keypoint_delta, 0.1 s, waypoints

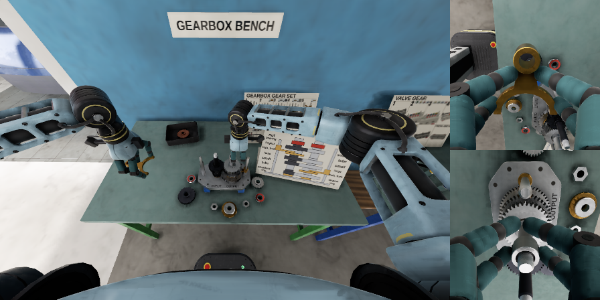R 51 514 371, 0 100 0, -1 0 -100, 1, tips 19 -11 128, 19 6 126, -19 21 131, -19 -20 131. L -270 408 262, 0 100 1, 0 -1 100, 15, tips 19 16 129, 19 -15 128, -19 -37 131, -19 38 131. Base. Head 0 52. Camera 728, 0 78 62, 100 0 0

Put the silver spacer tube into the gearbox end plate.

R500540499500499497500500506t500501499i500499499m500485495r500515494 L500500500500500486500499515t500497499i500504499m500522496r500478496 B499500499 E500498
